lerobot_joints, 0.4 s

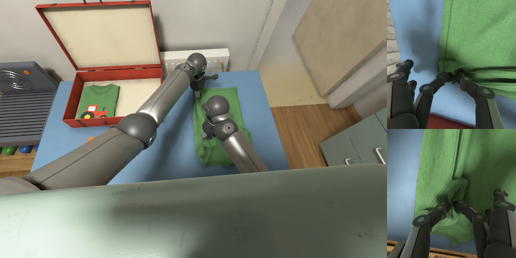R joints -1 6 -27 109 12 -106 83, 417 -112 32, 1 -2 -100, 38 -92 2, 1, tips 0 -9 146, 23 86 142, 0 9 148, -23 78 145. L joints 43 -16 -27 40 -11 -73 42, 669 -69 28, 21 -4 -98, -98 0 -21, 1, tips 0 15 145, 23 -80 144, 0 -3 147, -23 -80 144. Torso joints 749. Base. Head -5 64. Camera 116 -6 734, 44 -4 -90, -8 -100 0
{"right_j1.pos": -0.9, "right_j2.pos": 5.6, "right_j3.pos": -26.5, "right_j4.pos": 109.2, "right_j5.pos": 12.2, "right_j6.pos": -106.1, "right_j7.pos": 82.6, "right_grip.pos": 1, "right_thumb_x.pos": 0.0, "right_thumb_y.pos": -9.2, "right_thumb_z.pos": 145.5, "right_index_x.pos": 23.0, "right_index_y.pos": 86.2, "right_index_z.pos": 141.8, "right_middle_x.pos": 0.0, "right_middle_y.pos": 9.3, "right_middle_z.pos": 148.2, "right_ring_x.pos": -23.0, "right_ring_y.pos": 78.0, "right_ring_z.pos": 145.1, "left_j1.pos": 43.2, "left_j2.pos": -16.0, "left_j3.pos": -27.4, "left_j4.pos": 39.9, "left_j5.pos": -11.4, "left_j6.pos": -72.5, "left_j7.pos": 42.1, "left_grip.pos": 1, "left_thumb_x.pos": 0.0, "left_thumb_y.pos": 15.5, "left_thumb_z.pos": 145.1, "left_index_x.pos": 23.0, "left_index_y.pos": -79.7, "left_index_z.pos": 143.9, "left_middle_x.pos": 0.0, "left_middle_y.pos": -3.2, "left_middle_z.pos": 147.2, "left_ring_x.pos": -23.0, "left_ring_y.pos": -79.6, "left_ring_z.pos": 144.0, "t1.pos": 749.0, "forward.pos": 0.0, "left.pos": 0.0, "turn_left.pos": 0.0, "pan.pos": -4.7, "tilt.pos": 63.9}

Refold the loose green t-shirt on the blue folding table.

{"right_j1.pos": -0.8, "right_j2.pos": 5.5, "right_j3.pos": -26.4, "right_j4.pos": 109.0, "right_j5.pos": 12.2, "right_j6.pos": -106.0, "right_j7.pos": 82.5, "right_grip.pos": 0, "right_thumb_x.pos": 0.0, "right_thumb_y.pos": 5.5, "right_thumb_z.pos": 138.3, "right_index_x.pos": 23.0, "right_index_y.pos": 86.4, "right_index_z.pos": 141.7, "right_middle_x.pos": 0.0, "right_middle_y.pos": -15.3, "right_middle_z.pos": 135.4, "right_ring_x.pos": -23.0, "right_ring_y.pos": 78.4, "right_ring_z.pos": 144.9, "left_j1.pos": 43.1, "left_j2.pos": -15.8, "left_j3.pos": -27.9, "left_j4.pos": 39.9, "left_j5.pos": -11.7, "left_j6.pos": -72.3, "left_j7.pos": 42.5, "left_grip.pos": 0, "left_thumb_x.pos": 0.0, "left_thumb_y.pos": 2.5, "left_thumb_z.pos": 140.1, "left_index_x.pos": 23.0, "left_index_y.pos": -79.4, "left_index_z.pos": 144.4, "left_middle_x.pos": 0.0, "left_middle_y.pos": 14.9, "left_middle_z.pos": 137.1, "left_ring_x.pos": -23.0, "left_ring_y.pos": -78.6, "left_ring_z.pos": 145.0, "t1.pos": 748.4, "forward.pos": 0.0, "left.pos": 0.1, "turn_left.pos": 0.0, "pan.pos": -4.7, "tilt.pos": 63.9}
